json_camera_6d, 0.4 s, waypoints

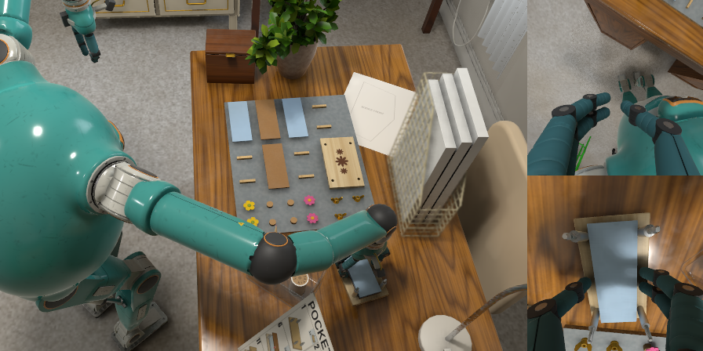R 241 226 1347, -4 55 83, -96 22 -19, 67, tips 0 -42 145, 12 41 147, -12 42 147. L -418 -299 1304, -6 54 84, 51 74 -44, 14, tips 0 16 146, 12 -14 147, -12 -14 147. Base. Camera 1271, 5 -54 -84
{"right": {"position": [0.241, 0.226, 1.347], "rotation": [0.288, 0.806, -0.517, -0.957, 0.221, -0.189], "gripper": 0.067, "thumb": [0.000, -0.042, 0.145], "index": [0.012, 0.041, 0.147], "middle": [-0.012, 0.042, 0.147]}, "left": {"position": [-0.418, -0.299, 1.304], "rotation": [0.859, -0.402, 0.317, 0.509, 0.738, -0.443], "gripper": 0.014, "thumb": [0.000, 0.016, 0.146], "index": [0.012, -0.014, 0.147], "middle": [-0.012, -0.014, 0.147]}, "base": [0.000, 0.000, 0.000]}

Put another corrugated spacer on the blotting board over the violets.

{"right": {"position": [0.241, 0.202, 1.315], "rotation": [0.288, 0.806, -0.517, -0.957, 0.221, -0.189], "gripper": 0.068, "thumb": [0.000, -0.043, 0.145], "index": [0.012, 0.043, 0.147], "middle": [-0.012, 0.041, 0.147]}, "left": {"position": [-0.418, -0.299, 1.304], "rotation": [0.859, -0.402, 0.317, 0.509, 0.738, -0.443], "gripper": 0.014, "thumb": [0.000, 0.017, 0.146], "index": [0.012, -0.015, 0.146], "middle": [-0.012, -0.015, 0.146]}, "base": [0.000, 0.000, 0.000]}
